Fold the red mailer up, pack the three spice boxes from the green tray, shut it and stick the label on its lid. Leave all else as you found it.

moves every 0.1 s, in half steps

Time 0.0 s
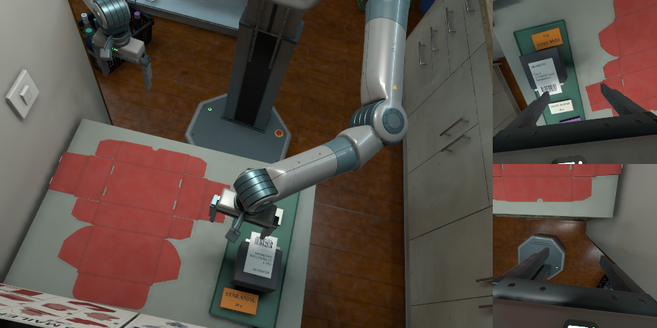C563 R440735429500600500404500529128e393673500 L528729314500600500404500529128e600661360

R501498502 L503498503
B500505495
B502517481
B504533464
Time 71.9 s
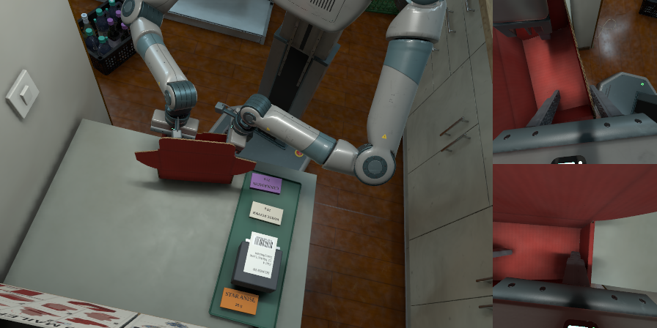C563 R476761377486597478401488510000e449703469 L515763387470595499512505599075e612693351

R513482418464494501500 L495482496
R503488411472498502500 L494492471
R490494404483502500500 L491498434500502500500
R482496398493506500500 L485500405500506500500
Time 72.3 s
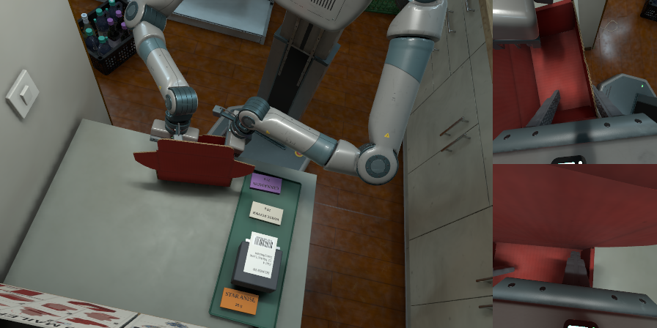C563 R475760362486592465401489511000e452704465 L513761381470595500510504599075e612691350

R480500399497508500500 L485500391500508500500e505454466
R480498399499508502500 L485498391500508500500
R480496402499508502500 L484496392500508500500
R480496404500508500500e532470412 L485496395500508500500
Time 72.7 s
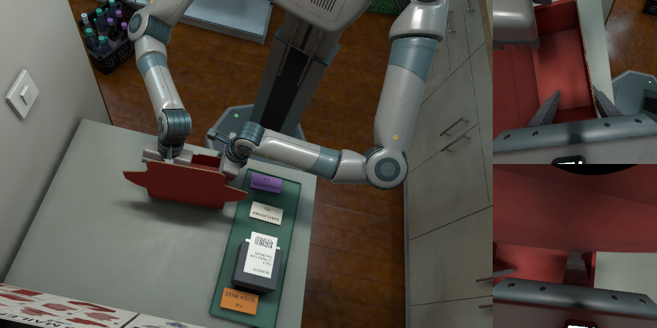C563 R472760347485592465402489515000e457702452 L511761365471596501515503599075e613684345

R481496410498506499500 L486498401499506502500
R487496436 L490498429499504502500
R495492469497502500500 L496494465498502499500
R502460511499502502500 L497460500497500490500
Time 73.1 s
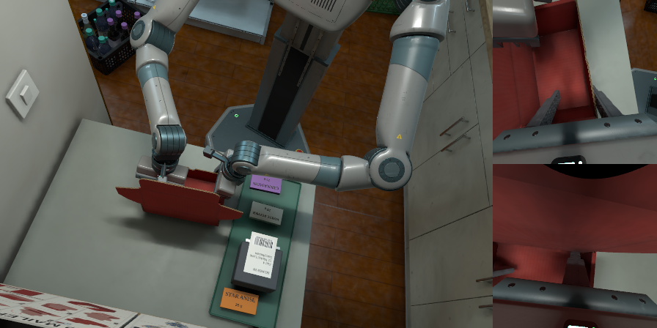C563 R470759335484592465402490517000e461698441 L509761351471596502518503598075e612680343

R508422540 L498420520494500481509
R509392559 L500388524494500478500
R509388566500502500500 L504382518495498479497
R503406557499510494500 L515398511499492484500e472442477
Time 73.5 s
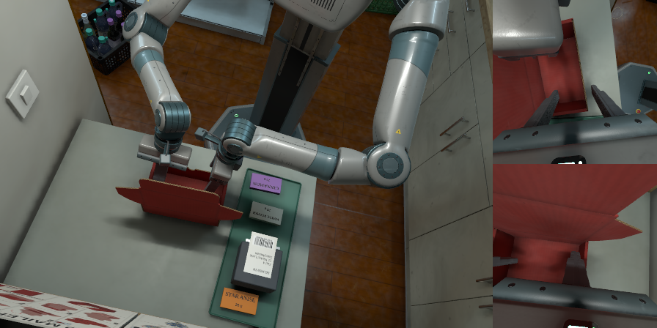C563 R471743343483592465402489519000e455696445 L509744354481598499517504598081e605672339

R495428544497520490510 L525422506500482490500e491456481
R488456531498530486507 L535456506501472496500
R484472523496538482507 L543484506500462500503
R480484518496542482500e500508510 L546502508500456500500
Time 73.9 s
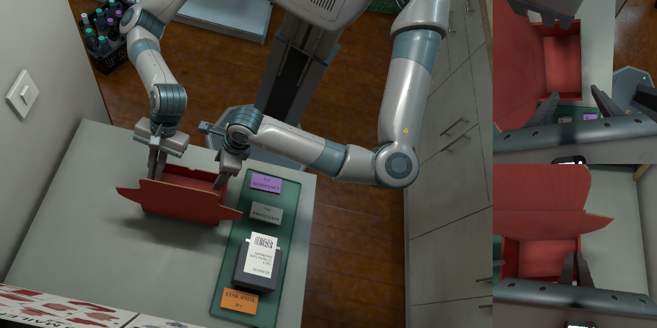C563 R469735348485593465406498535008e453696449 L514737355484599496501504600081e607667337

R479486515494544481504 L547508510499454502507
R478486514494544481500 L547510510499454502500
R478486514494544478505 L549508508500454503510
R478488514494544481500 L549508508500454503500
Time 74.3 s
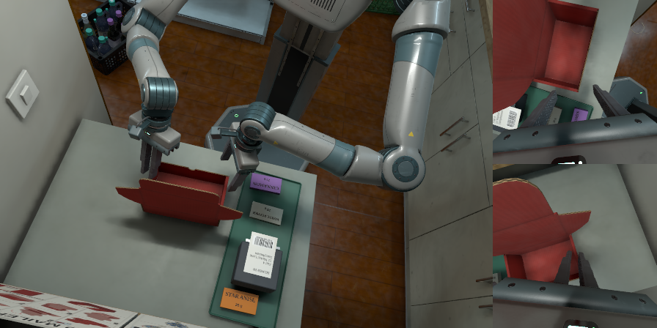C563 R466733350487593466417509555017e453698451 L521738356485599492478504597091e613671338

R478488516494544481504 L550508506500454503503
R478488514494544481500 L549510508500456503500
R478486514494542481505 L549510508499456502503
R478488514494542481500 L547510510500454503500
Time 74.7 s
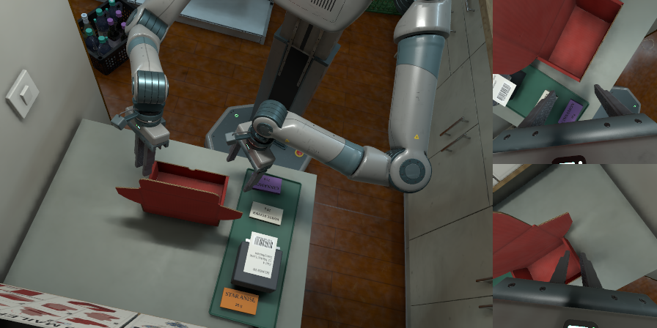C563 R461731352489593466438521575026e455701453 L530740357486598488450503587097e620675339

R477486515494544481504 L549508508499454502503
R475486514492544480500 L550508509500454503500e533518512
R478486514492544480505 L550508509499454502503
R478488514494544481500 L549510508500454503500
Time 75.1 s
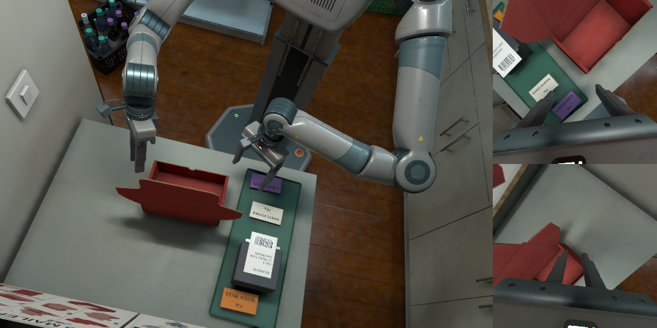C563 R457729354492593464461530587035e457703455 L538742358488598484429502570103e626679342

R478486514494544481504 L549508508500454503503
R478488514494544481500 L549508508500454503500
R478488514494542481505 L550508509499454502504
R483490510495530486500 L550510509499454502500
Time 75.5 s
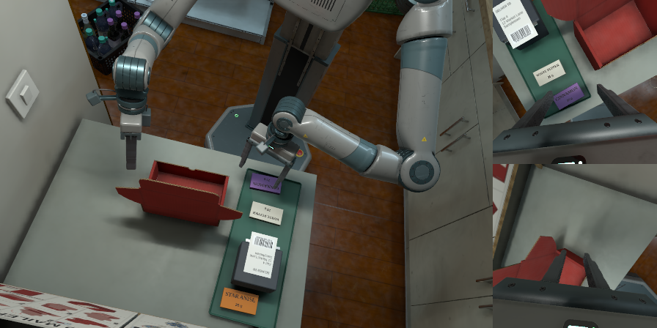C563 R453727356493593463488536593044e459705456 L546743359491598482413501548110e632683344

L549508511499456502506
L550508509500456503500
L547508510500458503500e528514516
L534506505499468502500
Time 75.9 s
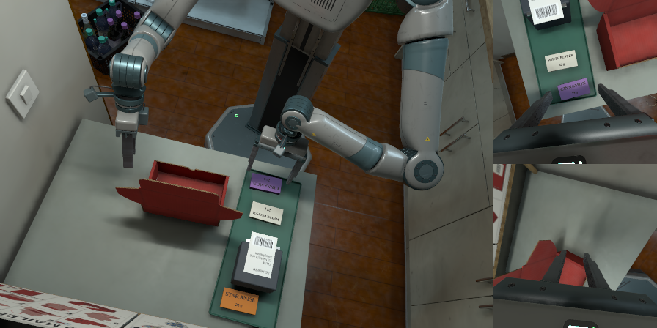C563 R453727357493593463492537593044e460706456 L554745361494598480403499525116e638686348

hold
hold
hold
L500498503
hold
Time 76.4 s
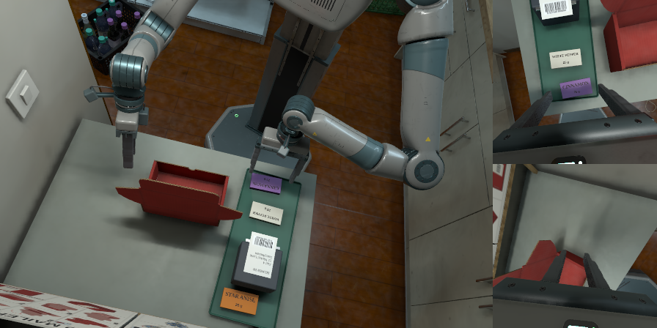C563 R453727356493593463492537593044e460706456 L555745361495598479402500520116e639687348

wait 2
R501498506 L500498503
R503496507
hold
L500498503
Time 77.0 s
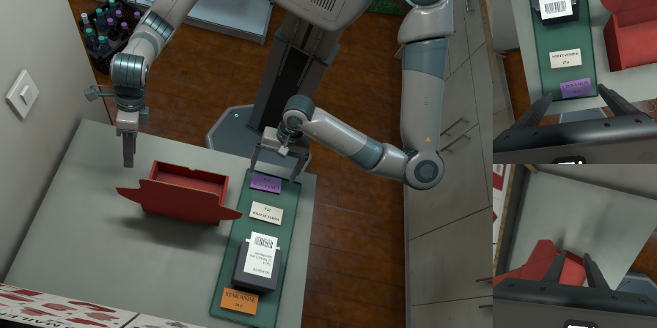C563 R453727357493593463492537593044e460706456 L555745361495598479402500520116e638687348

R502498501
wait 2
L499524502502496501500
L497548500503492500500
L498568499503490500500
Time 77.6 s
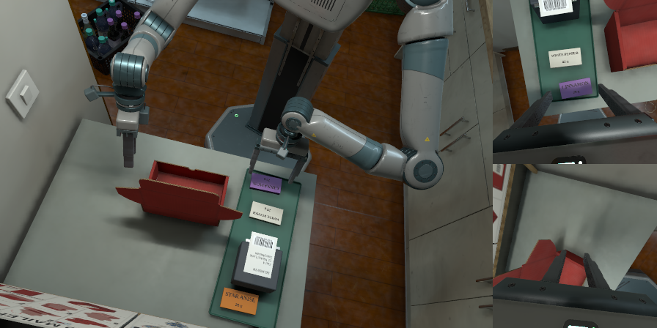C563 R453727357493593463492537593044e460706456 L555747361495598480402499519116e639688349

L498568499
L500558500
L500546503
R500498503 L500528503
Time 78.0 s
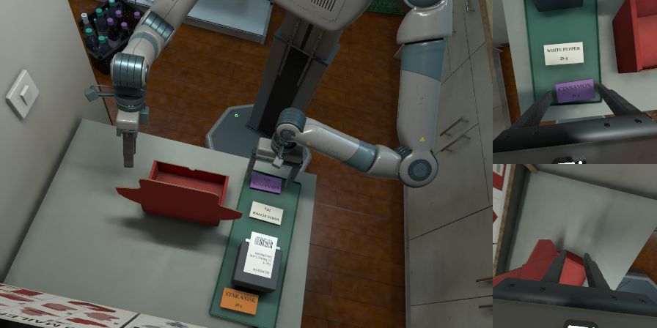C563 R453727357493593463492537593044e460706456 L555759360497598481401500516116e639693353

hold
hold
L502498501500500500495
hold
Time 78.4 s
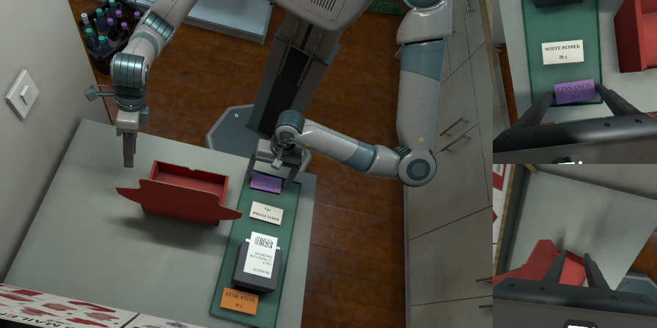C563 R453727357493593463492537593044e460706456 L555761361497598480401500516111e639693353

L502498501500500500495
hold
L502498501498500499495
hold
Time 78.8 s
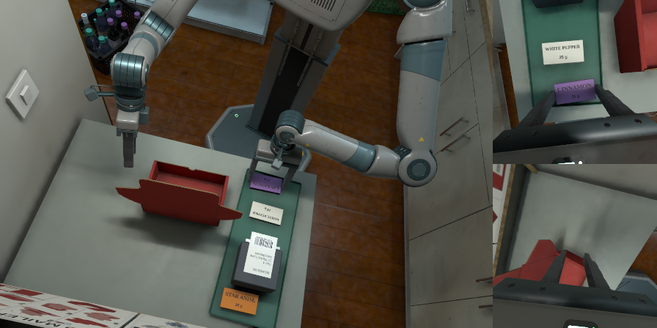C563 R453727357493593463492537593044e460706456 L555761361497598480401500516101e639693353

L500498503500500500495
hold
hold
hold
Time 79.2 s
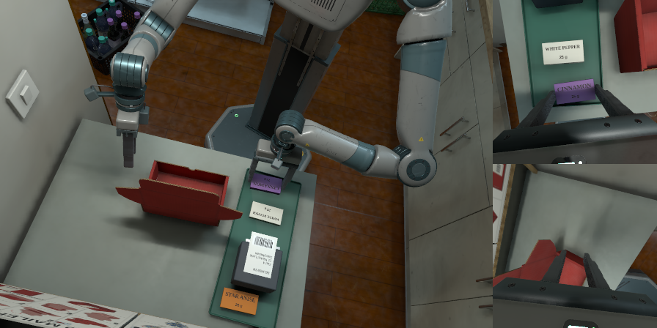C563 R453727357493593463492537593044e460706456 L555761361497598480401500516099e639693353

L502476501500500500497
L502452501e493480483
L500418500e490468473
L499398502e483462468
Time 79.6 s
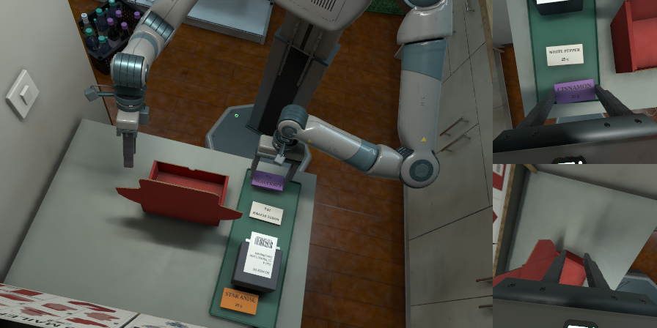C563 R453727357493593463492537593044e460706456 L555752361497598480401500516099e639691351

L493386500e475460467
L486390499e462448457
L465408494e443434449
L442432488e426426446
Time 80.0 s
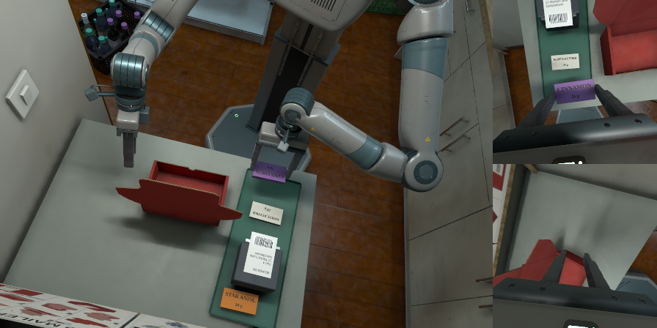C563 R453727357493593463492537593044e460706456 L553737360496598480401500516099e634683345

L415462481e409442461
L396484476e398468480
L384498473e394486497
L377502472e390494505
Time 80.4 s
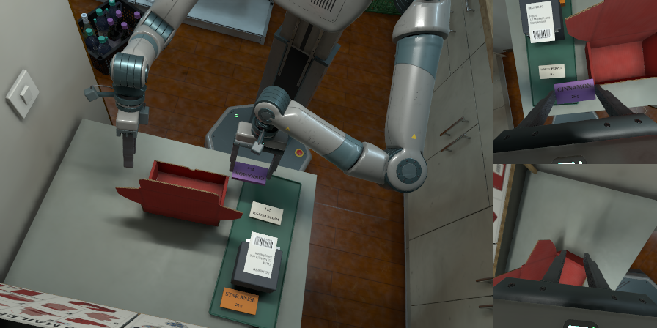C563 R453727357493593463492537593044e460706456 L534733355497598481401500516099e618676340

L375504471499500502500e391494510
L375506471e391492515
L375506471
L375506471
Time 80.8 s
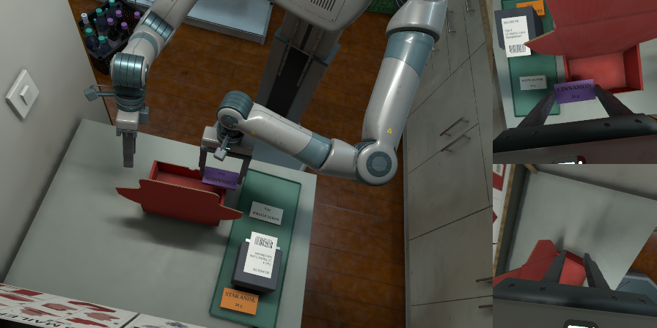C563 R453727357493593463492537593044e460706456 L513734350498598481401501515099e599674342

L376506470
L382510469
L403528460
L431546452
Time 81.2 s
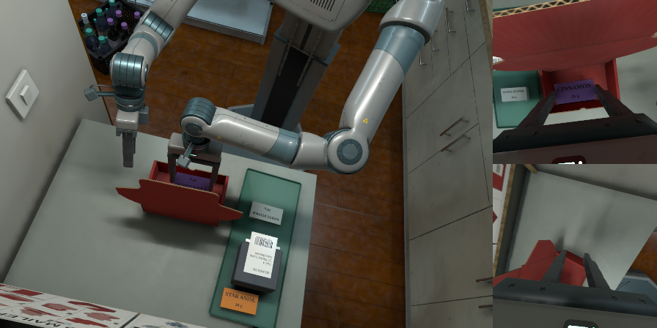C563 R452727357493593463492537593044e460706456 L494737345498598481401501515099e582672347

L465544460
hold
hold
hold
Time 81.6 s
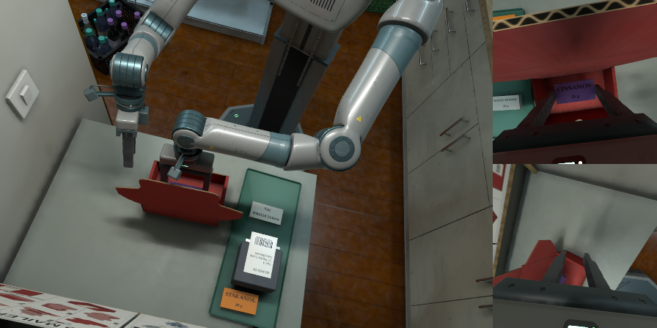C563 R453727357493593463492537593044e460706456 L491741340497598480401500516099e578673349

hold
hold
L502530497e495508506
L502560494e494520515
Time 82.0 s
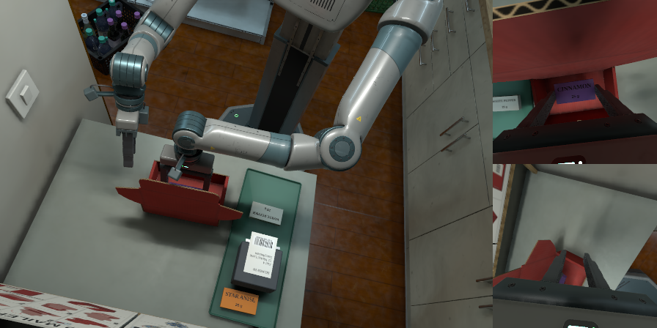C563 R453727357493593463492537593044e460706456 L491744340497598480401500515099e578673349

L504588495e494532523
L502592497
L503576500
L502550501499498502511
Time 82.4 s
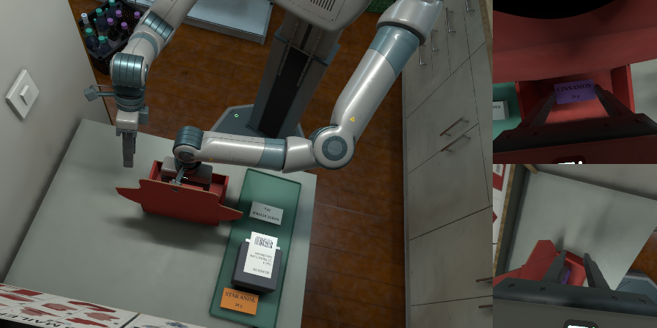C563 R453727357493593463492537593044e460706456 L491758339497598480401500515101e578679353

L502526501
hold
hold
hold
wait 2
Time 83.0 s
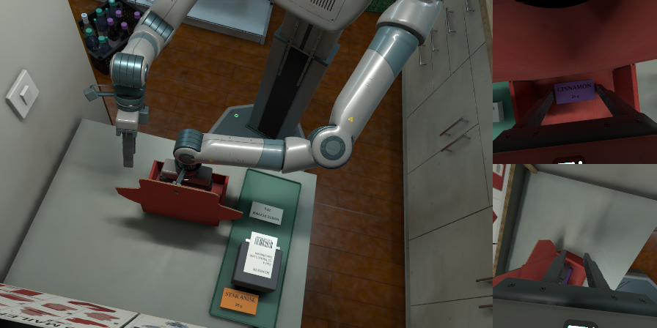C563 R453727357493593463492537593044e460706456 L491761339497598480401500515110e578681354

hold
hold
R504498501 L504496501
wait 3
L502470504
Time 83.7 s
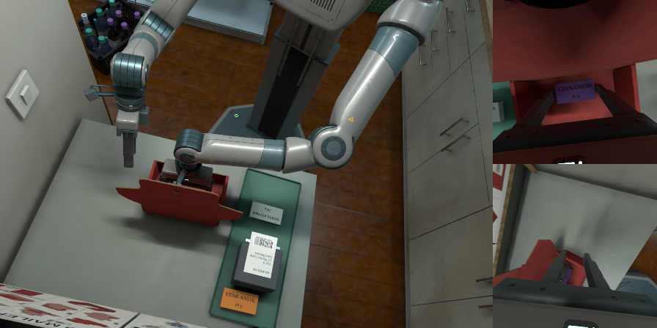C563 R453727357493593463492537593044e460706456 L491760339497598480401500515110e578681354

L503440507
R502496501 L504408518
L510394530e506460472
L521396535
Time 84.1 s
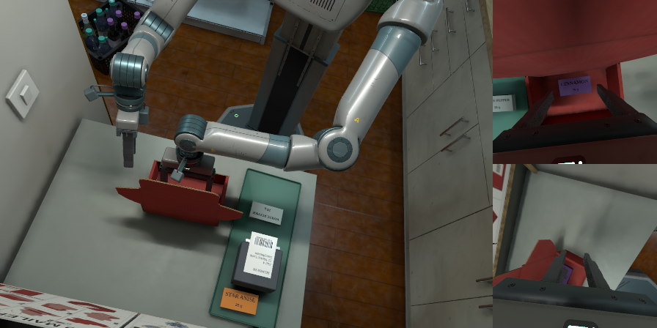C563 R453727357493593463492537593044e460706456 L492746342496598480401499515110e579677351

L538408530500502500500
L567438517
L596466500
L617488491501502498500e603502464
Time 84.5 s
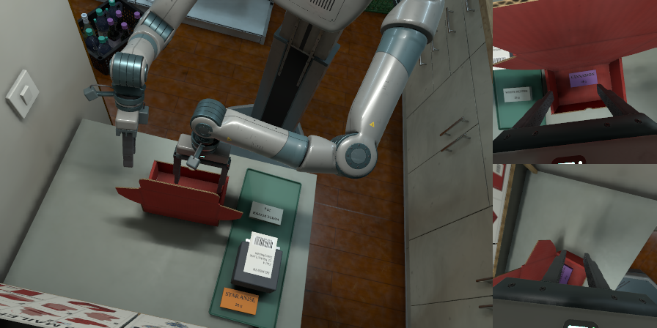C563 R453727357493593463492537593044e460706456 L503736345496598479401499516110e587673345

L625498487e613502466
L629502485500504497500
L628504487
R502498501 L628504487498504499500
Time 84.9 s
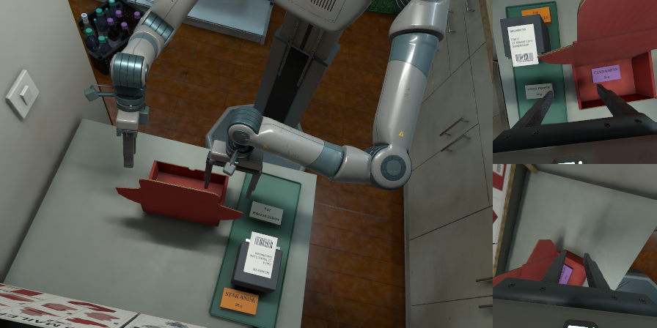C563 R453727357493593463492537593044e460706456 L524737342496598479402500518110e607674340

L627506486
L623514480500504500500e624492493
L618528477500504500506e619492500
L612544472498506499500e613494508
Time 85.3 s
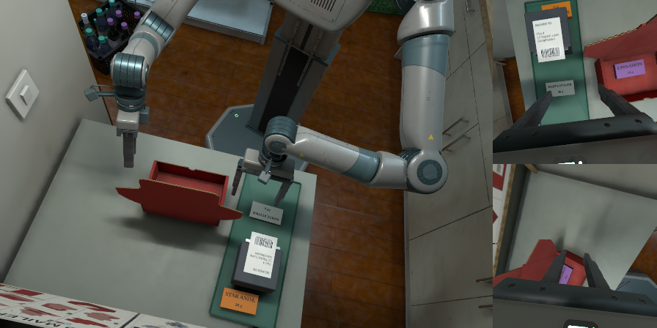C563 R453727357493593463492537593044e460706456 L541739339495598479402499519115e628673339

L600554471498506499500
L570542479498506499500
L537522490
hold
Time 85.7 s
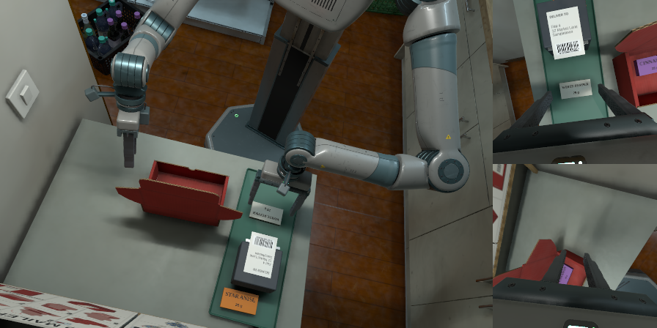C563 R453727357493593463492537593044e460706456 L555746335495597478403500523116e642673341

hold
hold
hold
hold
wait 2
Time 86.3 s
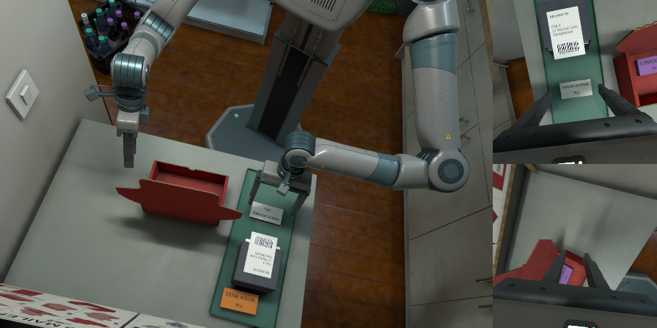C563 R453727357493593463492537593044e460706456 L555746335495597478403500523116e643673341

hold
R498498503 L498498503
hold
hold
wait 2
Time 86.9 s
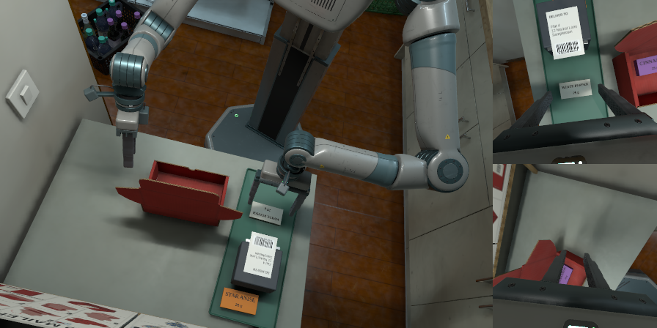C563 R453727357493593463492537593044e460706456 L555746335495597478403500523116e642673341

L499524502
L500548500
L500568503
L502570501
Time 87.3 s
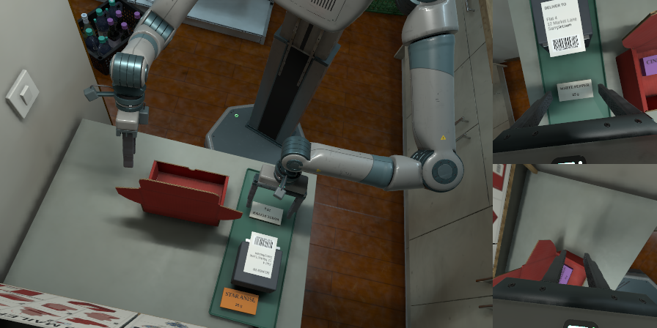C563 R453727357493593463492537593044e460706456 L554753335495597478403500523116e642676342

L502560501
L502546501
L500526503
hold
